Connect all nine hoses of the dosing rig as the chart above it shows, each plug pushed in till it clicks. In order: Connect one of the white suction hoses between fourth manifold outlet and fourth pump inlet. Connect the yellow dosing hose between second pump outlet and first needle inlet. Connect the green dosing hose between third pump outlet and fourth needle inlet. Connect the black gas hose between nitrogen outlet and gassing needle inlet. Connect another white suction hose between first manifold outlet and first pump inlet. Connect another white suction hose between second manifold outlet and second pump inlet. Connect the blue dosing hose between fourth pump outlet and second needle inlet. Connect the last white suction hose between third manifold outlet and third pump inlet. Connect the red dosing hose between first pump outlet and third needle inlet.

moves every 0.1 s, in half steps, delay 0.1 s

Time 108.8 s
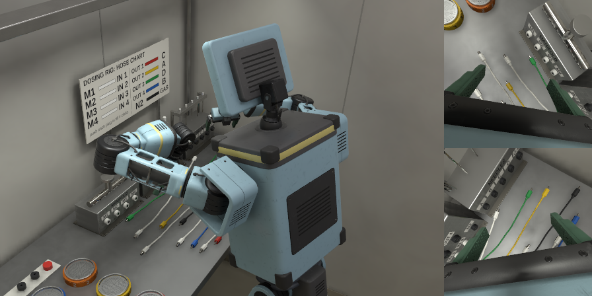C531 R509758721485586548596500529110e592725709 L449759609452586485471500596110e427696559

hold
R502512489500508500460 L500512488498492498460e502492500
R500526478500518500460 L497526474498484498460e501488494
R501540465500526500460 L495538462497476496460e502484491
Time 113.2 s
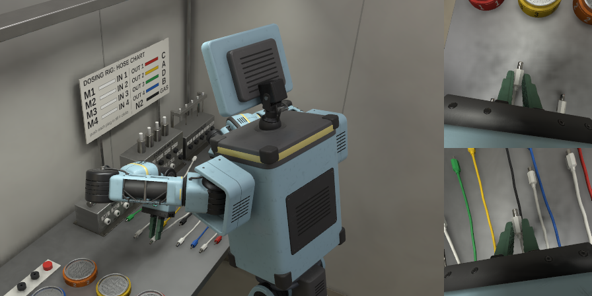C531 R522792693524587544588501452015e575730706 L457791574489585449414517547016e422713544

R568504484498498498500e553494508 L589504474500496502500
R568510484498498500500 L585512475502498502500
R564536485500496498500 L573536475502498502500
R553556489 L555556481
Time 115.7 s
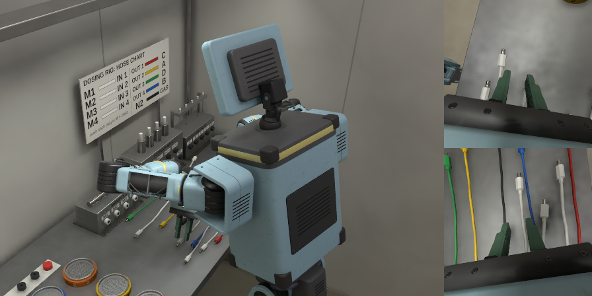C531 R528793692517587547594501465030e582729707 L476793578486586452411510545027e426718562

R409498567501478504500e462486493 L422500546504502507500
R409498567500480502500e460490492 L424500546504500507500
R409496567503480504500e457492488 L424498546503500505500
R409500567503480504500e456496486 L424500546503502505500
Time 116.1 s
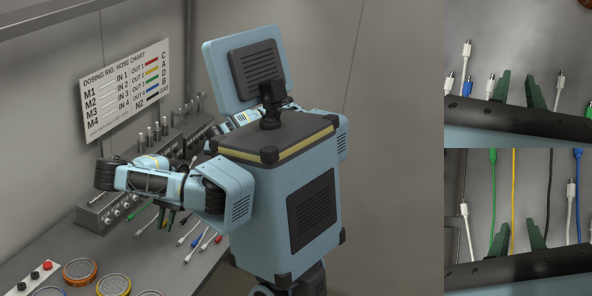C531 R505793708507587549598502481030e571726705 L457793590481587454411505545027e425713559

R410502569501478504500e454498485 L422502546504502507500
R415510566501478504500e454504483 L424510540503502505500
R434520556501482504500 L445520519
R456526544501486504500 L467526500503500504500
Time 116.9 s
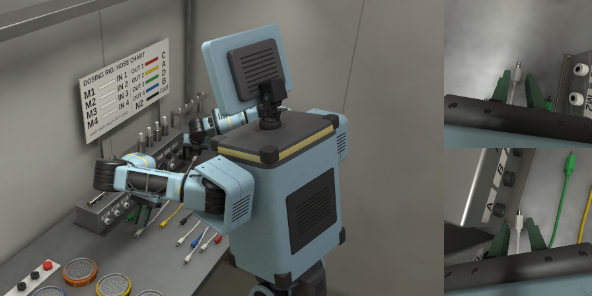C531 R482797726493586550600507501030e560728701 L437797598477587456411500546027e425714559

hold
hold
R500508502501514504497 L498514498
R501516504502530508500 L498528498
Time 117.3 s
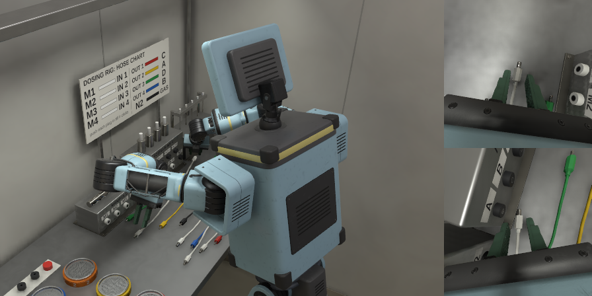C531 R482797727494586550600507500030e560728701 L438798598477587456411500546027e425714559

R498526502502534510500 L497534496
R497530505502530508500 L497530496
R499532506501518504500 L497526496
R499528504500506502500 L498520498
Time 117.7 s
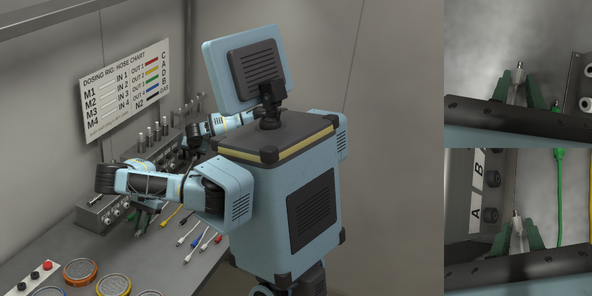C531 R482803727501586551596513477027e556732698 L437805597477587456411500546027e425718559

R498518502
hold
hold
R498504500500500500473 L500502500500500500473
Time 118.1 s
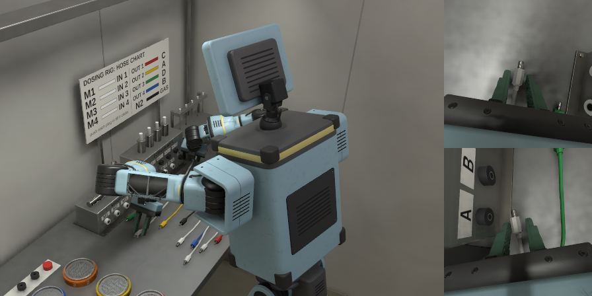C531 R482806728501586552596514476027e555735696 L437807597477587456411500547027e425719560

hold
hold
hold
R500496500 L500496502
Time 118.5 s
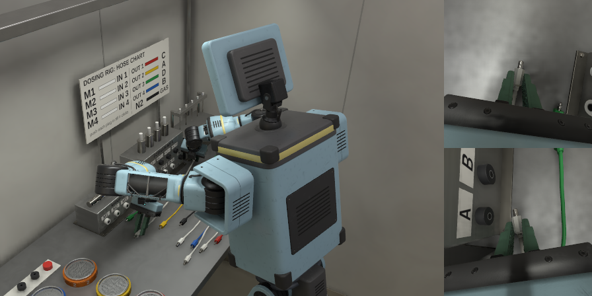C531 R482806728501586552596514475015e555735696 L437807597477587456411500547015e425720560

R501476496e504480507 L501474506
R500454492 L504454507
R498464492 L503464505
R501490496
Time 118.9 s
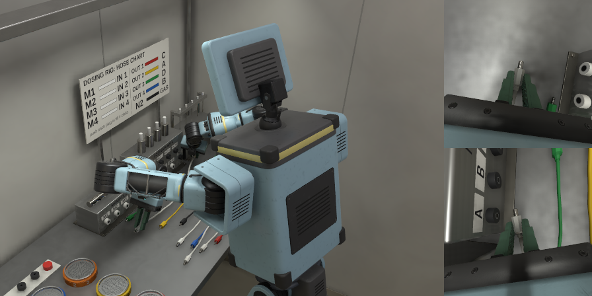C531 R482800727500586552596514476015e556731698 L437800598476587456412499547015e425716559

hold
hold
hold
R507486493499492496500 L503488504500510500500
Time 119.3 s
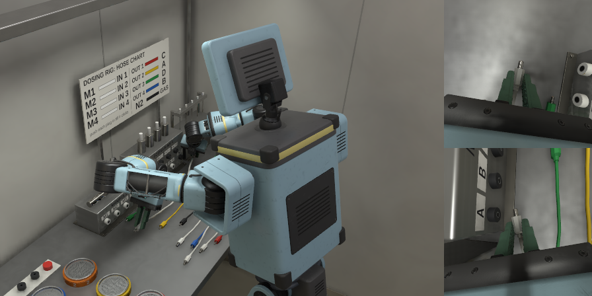C531 R482800727501586552596514476015e556731698 L437800598477587456411500546015e425716559

R513470485499484494500 L503476505500520500500
R520454478498476490500 L506462509500528500500
R523448471498470488500 L506454509500534500500
R520450469500468488500 L505456513500536500500
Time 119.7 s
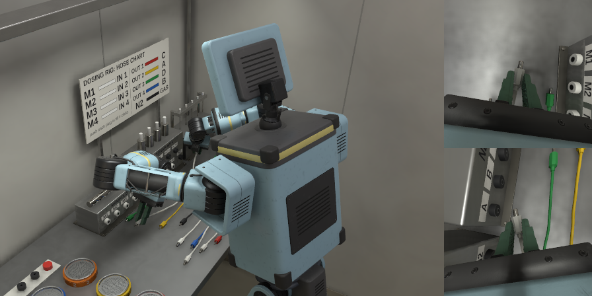C531 R485792723498586551599509490015e560727701 L438794600470587461420500561015e425713559

R515460471500470490500e528466517 L505464517500536500500
R507472472498470492500 L504474522498538500500e504474509
R501480473499470494500 L505480524498538500500e504476511
R496484472499470496500 L504486530500538500500
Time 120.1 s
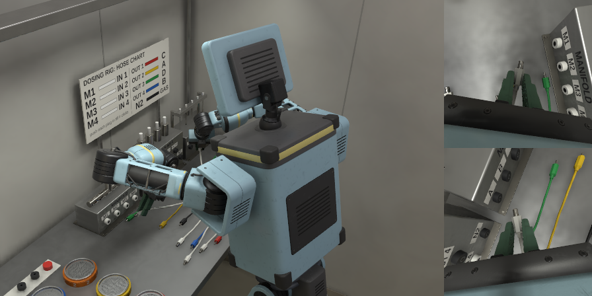C531 R488784716491586550599502513015e566721704 L439787604459586470441500581015e425707560

R494494471499470496500 L504496530500538498500
R488494470500470498500 L502496532500538500500
R486500470500470500500 L505500534500536500500
R484504469500468500500 L505504534502536500500
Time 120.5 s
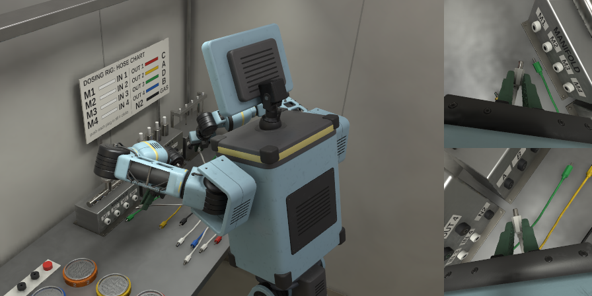C531 R486782709480587546592500539015e569719706 L440785612452587484469500595015e427704563

R483506467500468500500 L504506532502534500500
R481508467500468500500 L504506532500534500500
R480510469500468500500e498498500 L505508536500536500500
R480510469500468500500e498496498 L504510538500538500500
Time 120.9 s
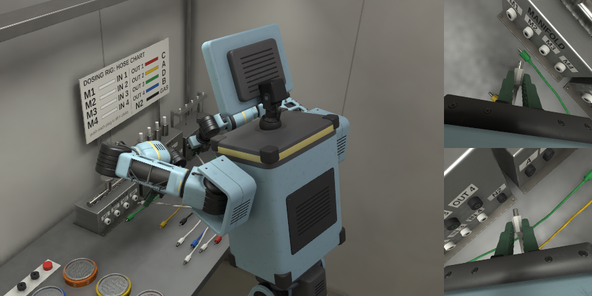C531 R482784703471586541582500558015e569720706 L441787618450587496492500600015e427704564

R480512469500468500500 L501512536500538500500
R478516472500470500500 L499512537502536500500
R475524475500470500500 L499520537500536498500
R467532480500468500500 L492526540500538498500
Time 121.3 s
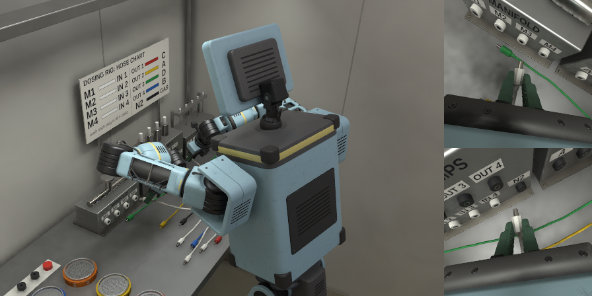C531 R478787696462586533566500575015e569720705 L441789626451587510520500598015e428704566

R465542487500468500500 L485534540500536500500
R464548495500474500500 L480538535502530500500e499514504
R467544500500482502500e480518490 L481536528502524500500
R482528500500490502500 L487522515500514500500
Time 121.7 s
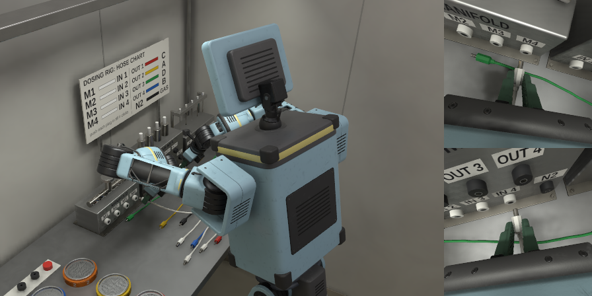C531 R470796694456586524549500587015e565725704 L438797634456587522544500590015e428707567

hold
R502502500
L502500500
hold
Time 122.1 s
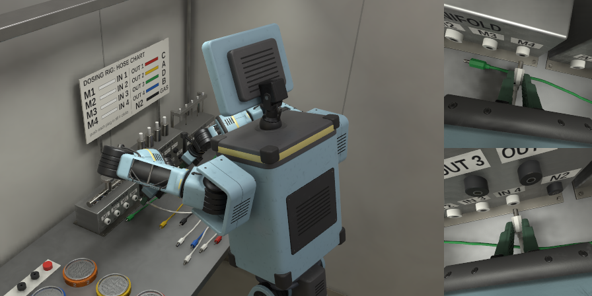C531 R469798694454586524546500589015e563726703 L437799635457587524548500588015e428708567

hold
R495498503 L493500504
R489498504 L487500507
R485498507500498498500 L485500507
R485500509 L484500509
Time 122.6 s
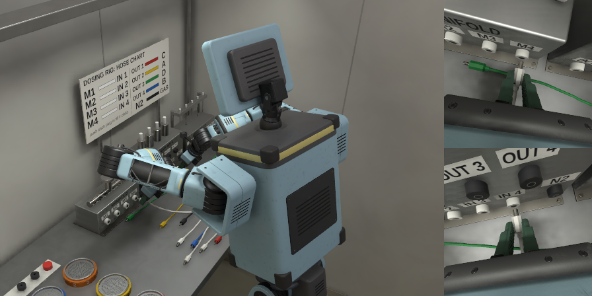C531 R467798695454586523546500589015e562726702 L435799636457587524547500588015e428708567

R489498506500500500500 L474500513
R493500505 L469500518
R491500506 L464500522
R489500506 L458500525
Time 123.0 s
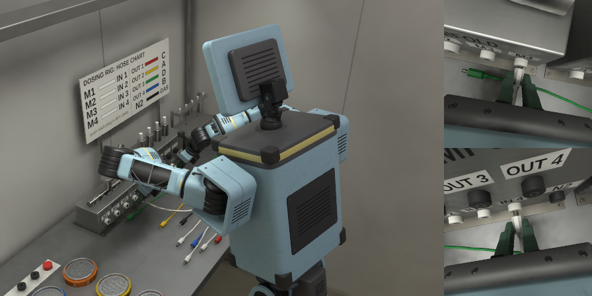C531 R466798696455586523546500589015e561726701 L432799638458588523547500588015e428708567

R487500509 L464500522
R484500509
R476500513
R473500516 L465500519
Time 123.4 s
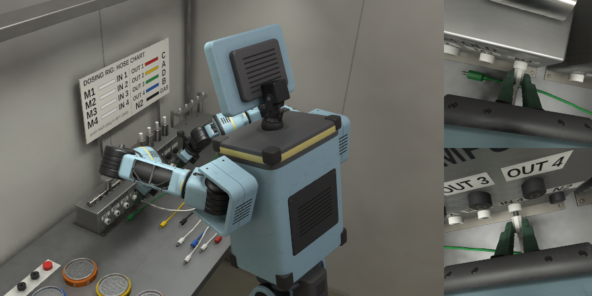C531 R465798696455587523546500589015e560726701 L431799638458588522547501588015e428708567

R469500518 L476500515
R464500522 L487500509
L491500508
R473500518 L493500507
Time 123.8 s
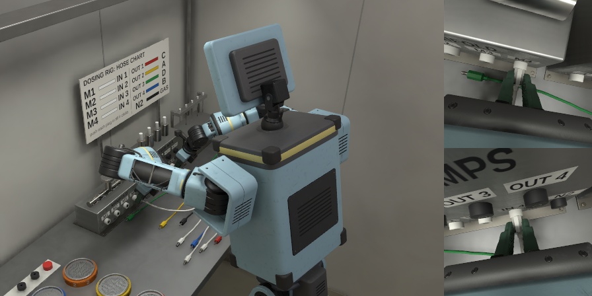C531 R463798697458588522546500589015e558726700 L431799638458588522547500588015e428709567

R495504503500500500500 L495504503500500498500
hold
hold
hold
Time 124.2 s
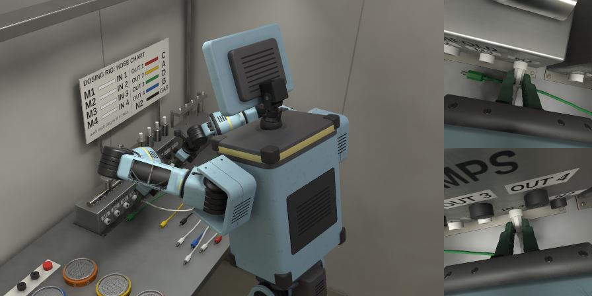C531 R463798697458588522546499589015e558726700 L431799638458588523547500588015e428708567

hold
R493504504500500500512 L493504504498500500512
hold
L496504501500500500500
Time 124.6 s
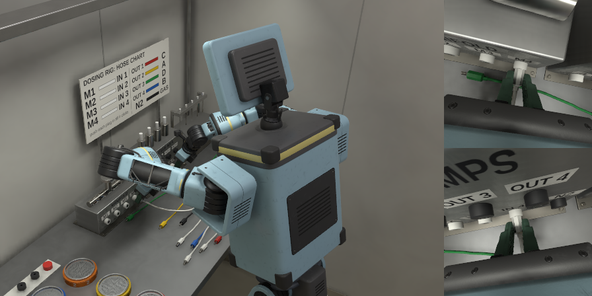C531 R463798697458588522546499589021e558726700 L431799638458588522547500588024e428709567

R500500500
R505490497 L507488496
R515472493 L517470493
R528456498500506502500 L524456487500492500500
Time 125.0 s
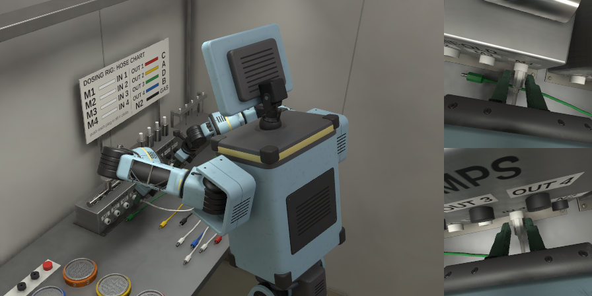C531 R463798697458588522546500589027e557726700 L431799638458588522547500588027e428708567

R547454511500520502500 L531454480500478500500
R558466523500530502500e540476518 L532464477500468502500
R555476530500534502500e536480515 L529474480500464502500
R551484533500536502500 L523484481500464502500
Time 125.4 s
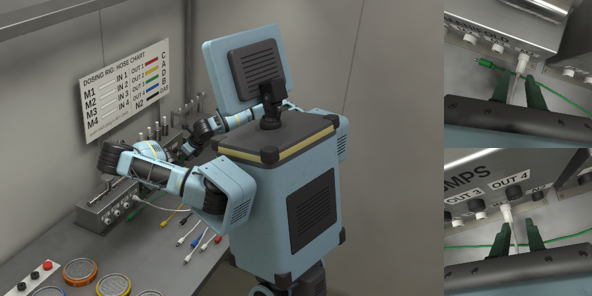C531 R472789699460587528557500582027e565721704 L437790634455588516534500594027e428704567

R550492535500536502500 L520490480498464502500
R549490539500534502500 L523490481498462502500
R553492540500534500500 L523494481500462500500
R554494544500536500500e528494509 L523498481500464500500
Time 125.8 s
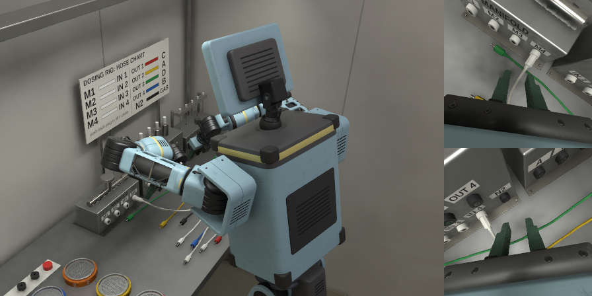C531 R484786708469587539579501561027e574720707 L443786629450587501503501600027e431704573

R552498547502536500500e526494507 L520500480500464502500
R551502551502536500500e528498507 L520500480500464502500
R552504555500534500500e529500504 L520500480500464500500
R555506558500536500500e529502504 L520504480500464500500
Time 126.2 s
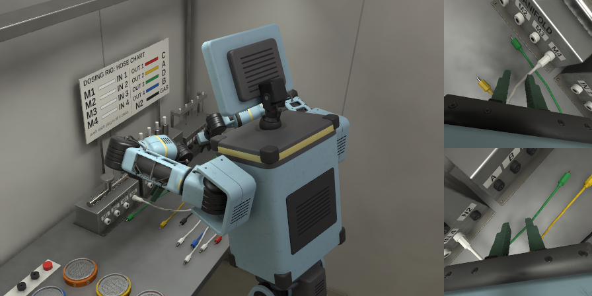C531 R494786717479587546591500541027e579719708 L447786626451586490479500598027e432705576

R555504558500536500500e527500505 L520502480500464500500
R556508556500536500500e525502505 L522506479500464500500
R552504557500534500500 L520506480500464500500
R554504556500534500500 L520506480498462500500e506508509
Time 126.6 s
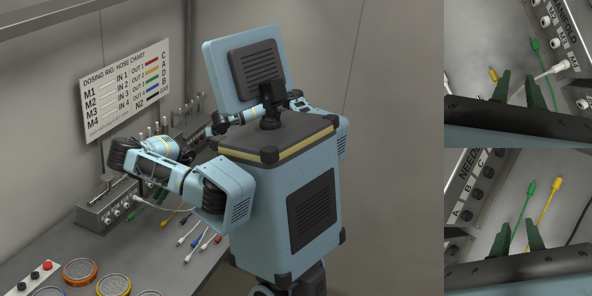C531 R508787731494587549599500512027e586720709 L452787621456586475450500587027e433709578

R554504555500534500500 L520508480500462500500
R554508555500536500500 L520510480500464500500
R551516551500536500500 L518516480500464498500
R542520547500536500500 L515520483500464500500
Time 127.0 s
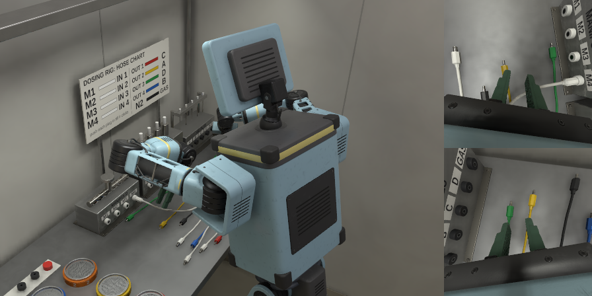C531 R519789743507587549599500485027e590721709 L456789616465586464428500570027e433712579

R532530538500534500500 L511528482500464500500
R522540526502530500500 L505534483500468500500
R511538516502526500500e473516495 L498536488500474500500
R505528507500518500500 L496530493500482500500
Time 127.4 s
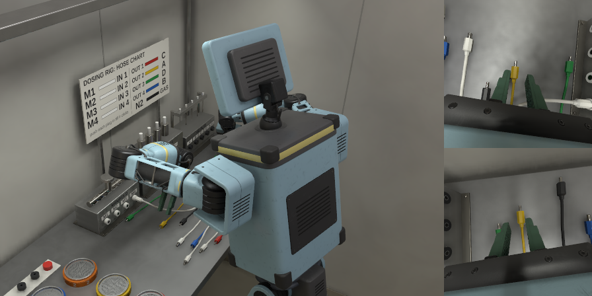C531 R525795751518587546593500463027e587724709 L458795613474586457414500551027e433716578

R501512504
L500502498500498500500
hold
L500500500
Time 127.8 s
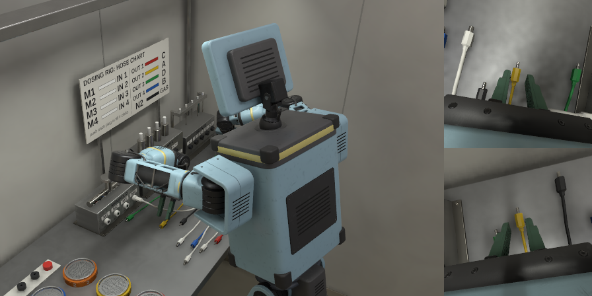C531 R526799752522587545590500456027e584726708 L458798612478586455410500544027e433719577

R502510502 L500510500
R508528509 L499530496
R511538512502500498500 L501540494500502500500
R506534509 L501536494
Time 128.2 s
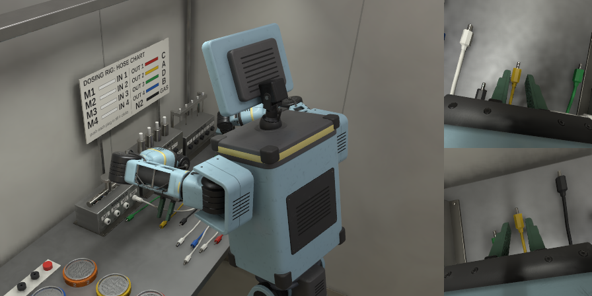C531 R527803753522587545590500456027e584728708 L458803611478586454410500544027e433722578

R501524504500500500500 L499524496502502500500
hold
hold
R500500500500500500473 L500500500500500500473
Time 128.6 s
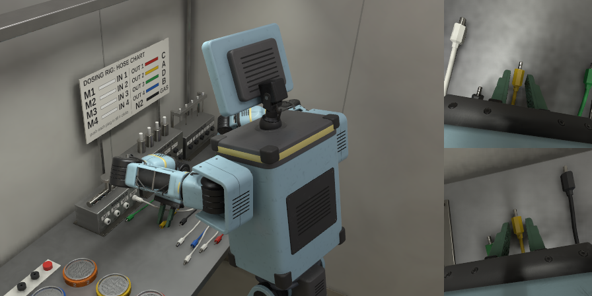C531 R527807754522587545590500456027e583730707 L458807610478587455411500545027e433724577

hold
hold
hold
R500498500 L500496500
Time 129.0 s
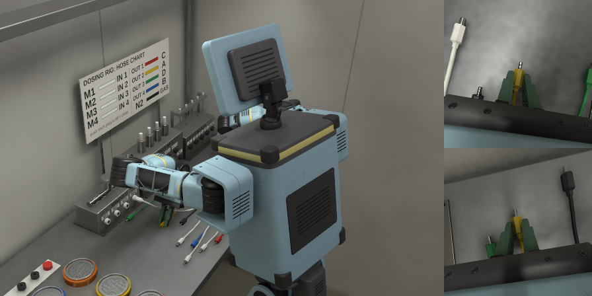C531 R527807754522587545590500456015e583730707 L458807610478587455411500545015e433724577

R499478496 L503476504
R496456493 L504456507
R495462493 L503466505
L502486502
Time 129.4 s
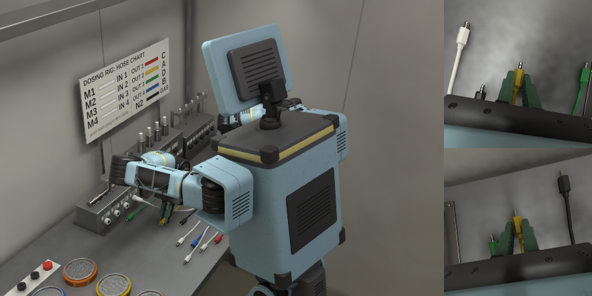C531 R527802753522586545590500456015e584728708 L458802611477587456411500545015e433721577

R500500500
L500500502
hold
hold
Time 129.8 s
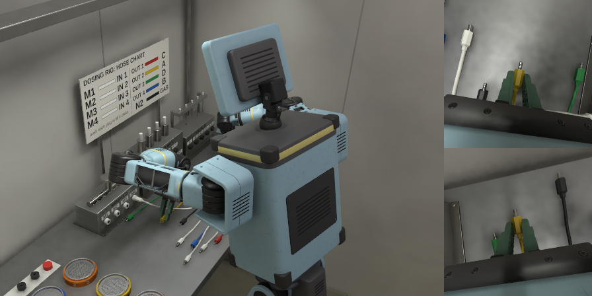C531 R527800753522586545590500456015e585727708 L458800611478587455411500545015e433720577

hold
R502500500 L500500502
hold
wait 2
R503490495500492500500e513486504 L502492500500508500500
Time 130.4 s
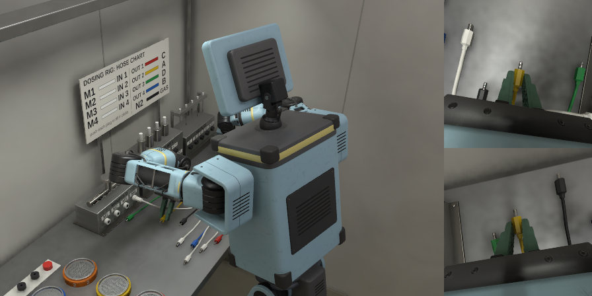C531 R527800753522586545590500456015e585727708 L459800612478587455411500545015e433720577

R507480493500484500500 L504480501500518500500
R512470487500474500500 L509470502500526500500
R515468483498468500500 L511466504500532500500
R513468481498466500500 L513468505500536500500
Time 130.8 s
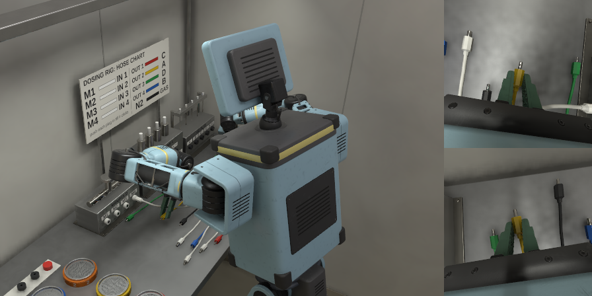C531 R528796751517586548594500467015e590724709 L459797612472587458417500555015e433717578

R513474481500466500500 L511474506500538500500e507472513
R510480480500464500500 L512480508500536500500
R510480478500464500500 L513478512500536500500
R506478478500466500500 L515476513500536500500
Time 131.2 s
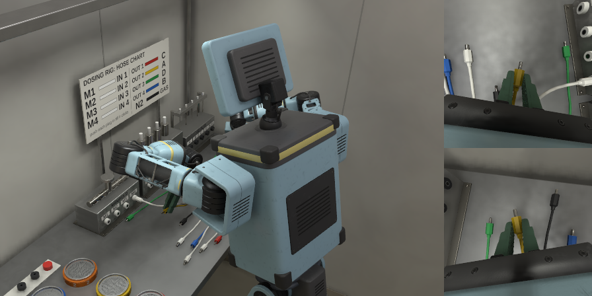C531 R531790747504587550600500493015e603720709 L462791613462587468435500576015e434712580

R502474479500466500500 L514474518500536500500
R496468478500464498500e534478495 L513470524500536500500
R489464478498464498500 L512464530500536500500
R484460479498466500500 L513460536500536500500
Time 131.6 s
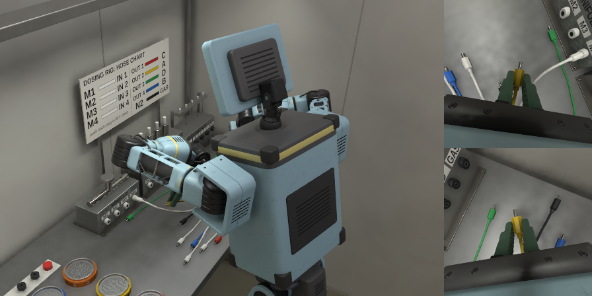C531 R532784742490586550598500520015e611717708 L465785617455587479458500591015e436707583

R477460478500466500500 L513458542500536500500
R465466476500464500500 L509462555500536500500
R451474477500464500500 L503470567502536500500
R436492478500466500500 L498484580502534500500
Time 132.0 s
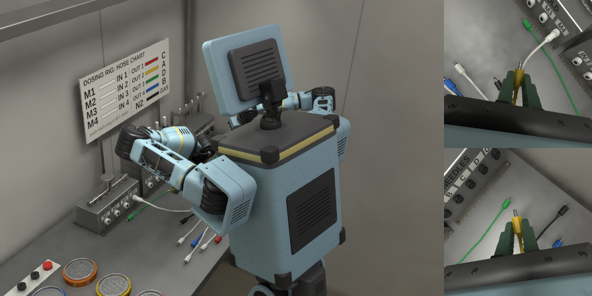C531 R525775736476587544588500548015e614714708 L468775629450587494488500599015e440700587

R426504478500468500500 L494496593502532500500
R431510481500474500500e451498508 L490506602504530499500
R438512486500478500500 L489510606504530499500
R431518483500476500500 L486512605504530499500
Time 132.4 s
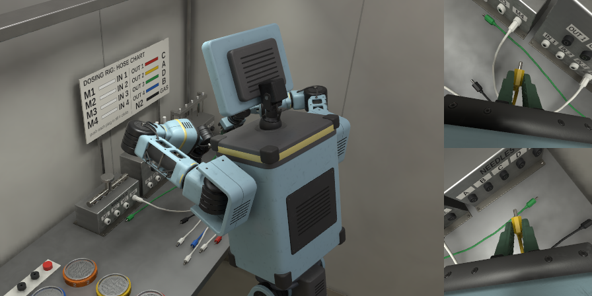C531 R510776732467586538575500566015e603714710 L466775649451587507512498599015e445701593

R420532479500470500500 L484518601504532499500
R418550486500466502500 L479524590504534499500
R427566492500466502500 L476528576504534499500
R446564496500472500500e452526495 L478528555504528497500
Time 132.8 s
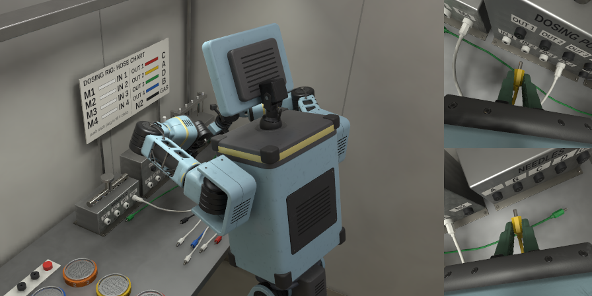C531 R494785728459586529558500582015e590719710 L462779670454587521536497593015e448706598

R465550499500480500500e464518495 L485522536504520497500
R484526501502490502500 L491512516502510500500
R496508501
R502502500500500500500
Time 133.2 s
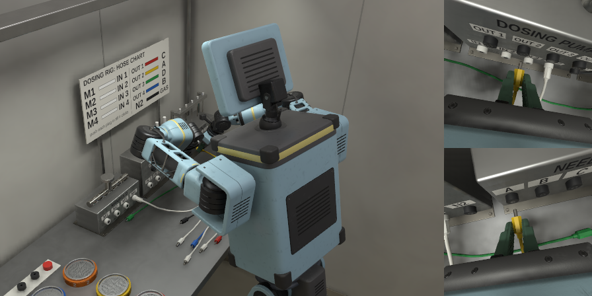C531 R487793728455586524547500588015e585722709 L459783677458587527547495588015e448708598

L500502498500500500500
hold
R498500500 L498500500
R493498504 L493500504500502498500
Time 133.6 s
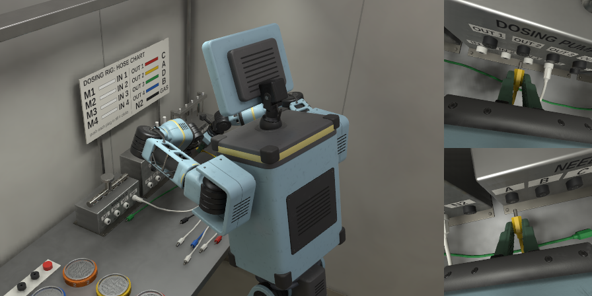C531 R487794728455586524547500588015e585722709 L459783677458587528547495588015e448708598

R485498507500498500500 L485500507
R484500509 L482500510
R484500509 L482500510
R489500506 L478500513
